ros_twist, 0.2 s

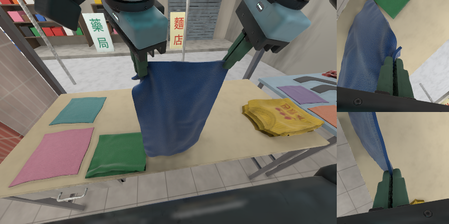R 409 -196 1287, 38 14 -91, 92 -6 38, 3. L 404 15 1284, 37 6 -93, 81 46 35, 3. Base. Head -8 45. Camera 148 -11 1397, 70 -10 -71, -14 -99 0

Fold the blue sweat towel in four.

right_twist: {linear: {x: -0.054, y: -0.070, z: -0.031}, angular: {x: -0.03, y: 0.27, z: 0.03}}
right_gripper: {position: 0.000}
left_twist: {linear: {x: -0.054, y: -0.059, z: -0.028}, angular: {x: 0.06, y: 0.31, z: -0.09}}
left_gripper: {position: 0.005}
cmd_vel: {linear: {x: 0.000, y: 0.000}, angular: {z: 0.00}}
head: {pan: 0.00, tilt: 0.00}
